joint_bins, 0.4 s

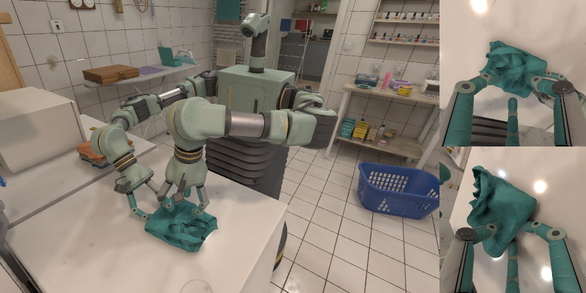R joints 81 22 -77 67 -94 84 -80, 599 -2 872, -6 64 -76, 7 -76 -64, 39, tips 0 -28 146, 24 14 146, -23 13 146. L joints 101 21 -89 68 -114 112 -19, 601 101 956, 1 -14 -99, 86 -50 8, 51, tips 0 33 147, 29 -17 147, -29 -17 146. Torso joints 259. Base. Camera 905 396 1368, -73 -46 -51, -55 83 2

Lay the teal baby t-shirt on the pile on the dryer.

128 127 128 128 128 127 129 0 128 146 120 105 115 115 151 115 114 128 128 128 128 128 128 128 91 128 128 128 128 128 128 128 128 128 128 128 128 128
